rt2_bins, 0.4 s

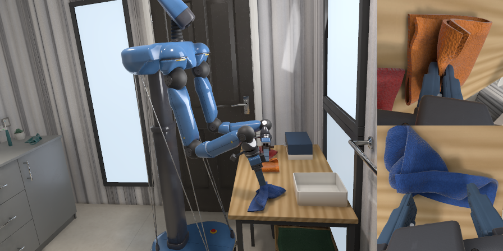R 481 -329 108, 23 7 -97, 27 -96 0, 69. L 468 69 38, 5 -64 -77, 6 -76 64, 7. Base. Camera 639 -1604 712, -34 91 -25, 94 32 -11

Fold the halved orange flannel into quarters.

0 128 128 128 128 128 128 68 127 131 123 122 128 127 241 128 128 128
